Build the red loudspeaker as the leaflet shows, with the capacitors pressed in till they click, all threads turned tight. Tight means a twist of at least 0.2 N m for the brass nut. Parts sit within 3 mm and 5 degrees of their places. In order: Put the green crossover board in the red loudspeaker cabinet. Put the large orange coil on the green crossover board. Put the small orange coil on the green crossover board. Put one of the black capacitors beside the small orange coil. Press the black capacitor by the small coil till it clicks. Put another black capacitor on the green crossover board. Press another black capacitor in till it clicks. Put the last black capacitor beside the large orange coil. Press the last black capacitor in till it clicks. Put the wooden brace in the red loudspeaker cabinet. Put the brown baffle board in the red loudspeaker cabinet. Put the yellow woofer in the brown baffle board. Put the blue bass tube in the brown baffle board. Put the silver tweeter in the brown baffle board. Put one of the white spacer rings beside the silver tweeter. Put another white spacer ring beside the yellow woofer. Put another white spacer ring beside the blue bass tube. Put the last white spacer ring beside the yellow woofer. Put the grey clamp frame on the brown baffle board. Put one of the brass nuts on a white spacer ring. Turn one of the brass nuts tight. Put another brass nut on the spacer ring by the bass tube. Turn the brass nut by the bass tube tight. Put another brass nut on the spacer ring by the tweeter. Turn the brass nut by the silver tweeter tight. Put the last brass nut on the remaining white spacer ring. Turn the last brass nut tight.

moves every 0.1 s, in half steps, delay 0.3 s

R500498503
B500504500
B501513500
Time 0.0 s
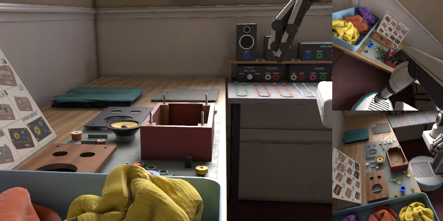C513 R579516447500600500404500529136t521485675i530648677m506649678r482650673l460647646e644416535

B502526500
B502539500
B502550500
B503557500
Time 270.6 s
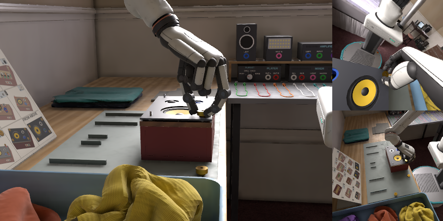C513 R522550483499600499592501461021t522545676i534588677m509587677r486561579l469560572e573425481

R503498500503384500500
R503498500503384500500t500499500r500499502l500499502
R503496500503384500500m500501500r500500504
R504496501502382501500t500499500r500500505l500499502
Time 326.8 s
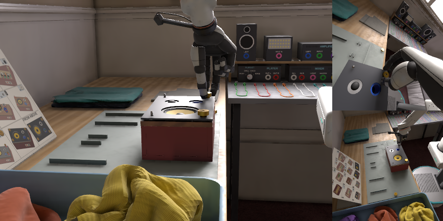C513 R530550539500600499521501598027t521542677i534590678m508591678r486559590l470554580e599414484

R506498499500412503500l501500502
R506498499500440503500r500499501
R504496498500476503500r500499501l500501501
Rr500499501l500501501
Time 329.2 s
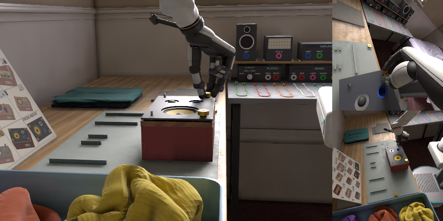C513 R530550539498600501588501548016t520548676i533586678m509584677r486559581l469559573e581422491

R502500504499606502500t502510497m500497499
R504500505499606502500t503512497i499495498m500496499
R505498504499606502500t503515496i499493498m500494498
R505498504499604502500t504518495i498491498m500493498
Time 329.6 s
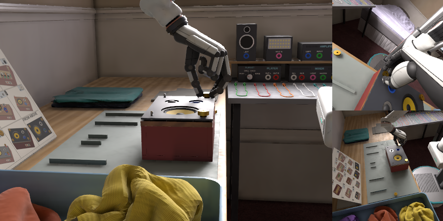C513 R530550539499600501592501460016t520548676i534587677m509585677r486561580l469559572e574430503

R505498504498584503500
R506498502498544503500t504516495i498492498
R504498501t503513496i499494498m500494498
R503498500499502502500t504511497i499495498m500496498
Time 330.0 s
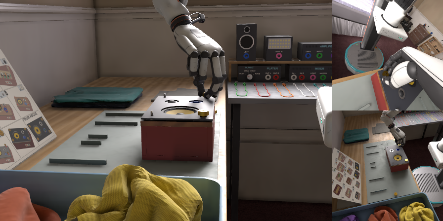C513 R530550540500600501547501412015t520549676i533586678m509585678r486561580l469559572e578431512

Rt504509498i499496499m500497499
Rt502505498i499498499m500498499
R504498501500496500500t500501500i500499500m500499500
R504498501500494500500t500499500i500501500m500501500
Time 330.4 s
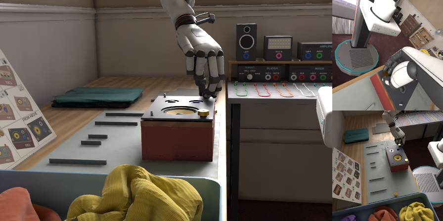C513 R530550540499600500545501411016t520548676i534587678m509585678r486561580l469559572e579430512

R502496501502490501500t500499500i500502500m500502500
R502496501502470501500t500499500i500502500m500502500
R501498498500432500500t500498500i500503500m500502500
R501500498500404500500t500497500m500503500
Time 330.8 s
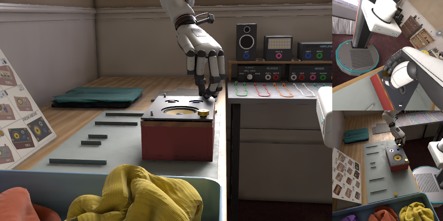C513 R530550540499600500549501413020t520546677i534588678m509587678r486561580l469559572e579430512

R500500497501394498500i500501500m500502499
R500498497501394498500r500499502l500499502
R501498496503394500500t501499500r500496505l500499504
R502498497503394500500r500495506l500498504
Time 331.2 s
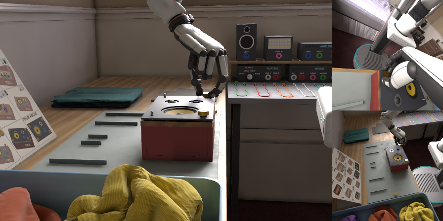C513 R530550540498600499595501469026t520543677i534591678m509591678r486561580l469559572e575430505

R502498497503394500500r500498508l501498508
R501498498503394500500r500500506
R502498497503394500500r500500504l501499506
R504496498503394500500r500500503
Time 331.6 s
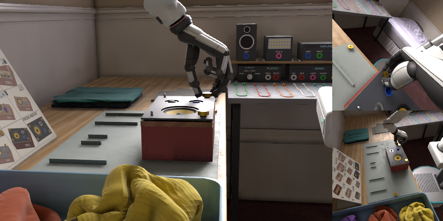C513 R530550539499600499588502547026t521543677i534590678m509591677r486557588l469556580e580423493

R504496498502394501500r500500503l501500502
R504498498502394501500r500500503
R504498498502398501500
R504498498500402503500
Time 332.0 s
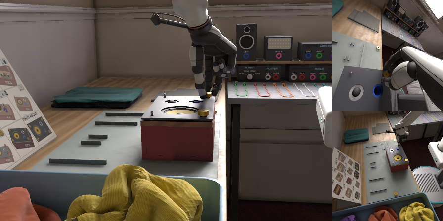C513 R530550539500600499527501596026t521543677i534590678m509591677r486557592l470556584e596415485

R504498498500408503500
R506498499500414503500
R504498498500446503500
R504498498500480503500
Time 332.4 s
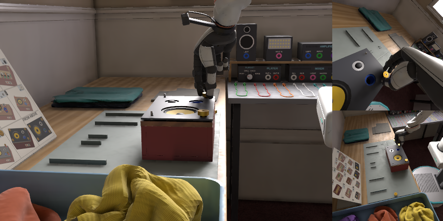C513 R530550539501600500455500590027t521543677i534590678m509591677r486557594l470556584e613411481

hold
hold
R502500501500504500500t500502500i500498500m500499500
R502502501500506500500t500505500i500496500m500496500
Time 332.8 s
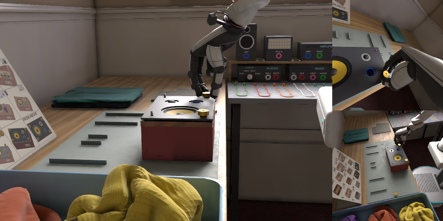C513 R531550539500600500441500581027t521543677i534590678m509591677r486557594l470556584e617410480

R500502500i500495500
R500500500499504502500t500505500i500495500m500496500
R500500500500508500500t501500500i500501500m500496500
R500500500500514500500t501501499i500499499m500501500
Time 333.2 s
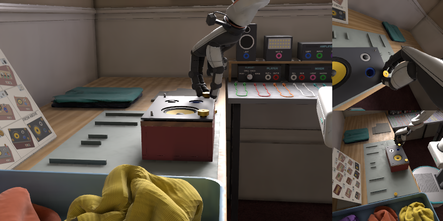C513 R531550539500600500443500582020t521546677i534587678m509588678r486557594l470556584e616410481

R500500500500544500500t502519494i498491497m500494497r500501498l500500498
R500500500500574500500t504536486i497481494m499486493r500500496l500500496
R498500499501572498500t507549478i496475491m499479490r500500496l501500496
R500500500500558497500i495475490r500500496l501501496
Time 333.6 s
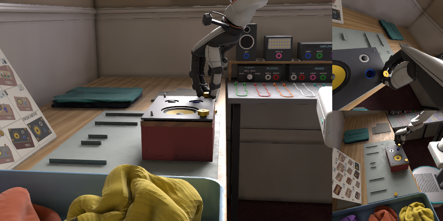C513 R531550539499600500458500591018t521547676i534586678m509585677r486557593l470556584e614411481

R500500500498550499500t509545479i495477491r500500496l501501496
R500500500498546499500t509542482i495479492m498483492r500500496
R500500500498546499500t509537484i496481493m498485493r500501496l500501497
R500500503498548499500t509533487i496483494m499487494r500501496l500501497
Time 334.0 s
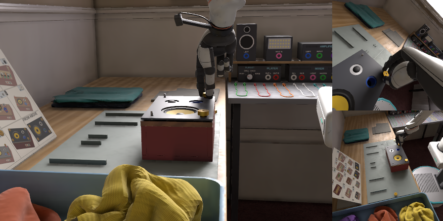C513 R530550539499600500505500600013t518549676i535585678m509584676r486557588l470557579e604412483

R500500503500546497500t508529489i496485494m500488495r499501496l500501497
R500500503501546498500t508527490i496486495m500489496r499501497l500501497
R500500503500546500500t508526491m500490496r499501497
R502500501497546500500t509525492i497487496r500502498l500501498
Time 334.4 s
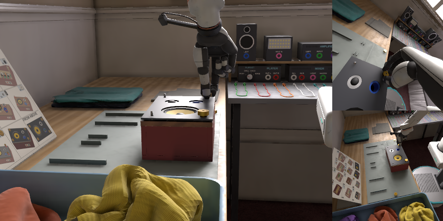C513 R530550539499600500543500590014t518549676i535585678m509584677r486558582l470558574e595415485

R502500501497548500500
R500500503498548499500r500502499
R500500503498548499500
R502500501500546500500t511525492m499490496r499502499
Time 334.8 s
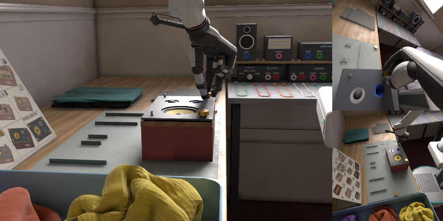C513 R530550539499600500572501569015t517548676i535585678m509584677r486560580l469559572e587418488

R502500501500546500500t511524492
R502500501500546500500t512524492i497488496m499490496
R499500504499536502500t512523492m500492496
R501500506499522502500t512522493m500496498
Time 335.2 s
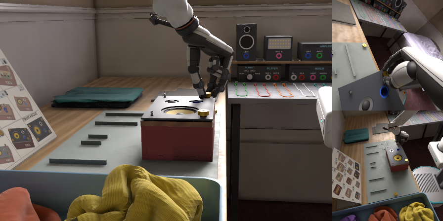C513 R530550539499600500590500544014t517549676i535585678m509583677r486561579l469559572e580422492

R501500506499516502500t513522493i496487495
R501500506500516500500t514522493m500495498
R501500506500516500500t515522493i496486495
R501500506499516502500t515524492m500494497
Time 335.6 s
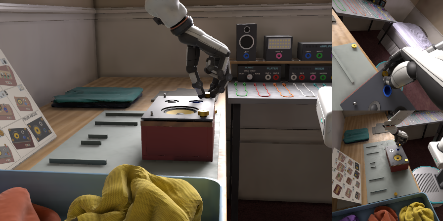C513 R530550539499600500597501523013t516550676i535585678m509582676r485561579l469559572e577425495

R501500506499516502500t515525491i496484494m499493497
R501500506500516500500t516525491
R501500506500516500500t516526491
R502498504499516502500t517527490i497483494
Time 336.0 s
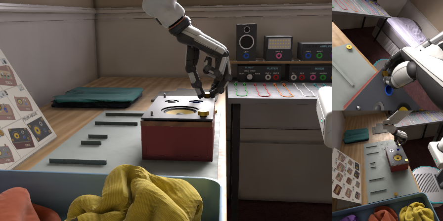C513 R530550539499600500599501513012t516550676i534586678m509582676r485561579l469559572e576426497

R504498505499516502500t517527490i497482494
R502498501500496500500
Rt517528490i496482493
hold
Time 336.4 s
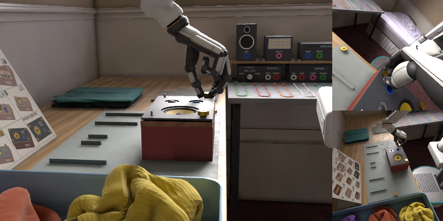C513 R530550539500600500600500502011t516550676i535586678m508580675r485561579l469559572e575427498

Rt516527490i495480492
hold
Rt511519494i496486495m500497499
Rt503506499i499496499m500499500
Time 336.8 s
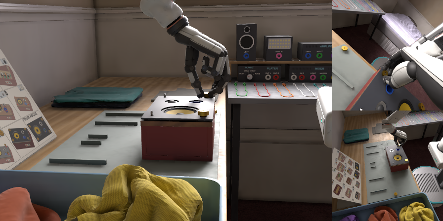C513 R530550538500600500600500507011t518550676i535587678m508579675r485561579l469559572e575427498

R503496502t500499500i501500500m500501500
Rt500499500i501501500m500501500
R502496504t501499500i500502500m500502500
Rt501498500i500502500m500503500
R502492501t502494500i499505500m500508501r500499502l500499502
